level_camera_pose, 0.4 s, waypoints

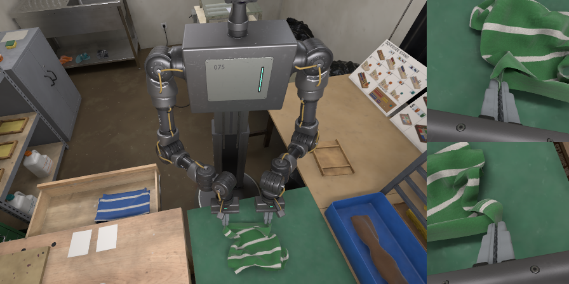R 15 952 346, 1 94 -33, -100 0 -2, 2. L 190 952 350, 1 94 -34, -100 0 -2, 3. Base. Camera 1864, -3 77 63, 100 4 0
R504738337501594467400500498002 L547738337501594466400500498003 B500500500

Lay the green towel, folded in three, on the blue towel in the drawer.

R503745344501596474400500498000 L546744344501596473400500498000
